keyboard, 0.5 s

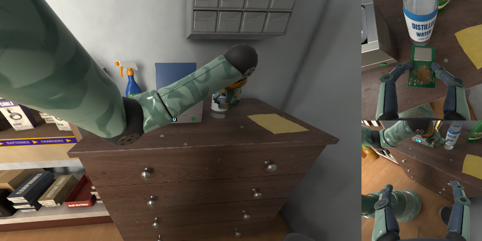R 246 -4 102, -50 64 59, 78 4 62, 83, tips 0 -50 96, 0 49 97. L 146 138 383, 18 72 67, 97 1 -26, 27, tips 0 19 96, 0 -19 97. Camera 243, 0 47 88, 100 0 0

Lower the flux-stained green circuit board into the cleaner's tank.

L> a93 r31 w55 q12 x15
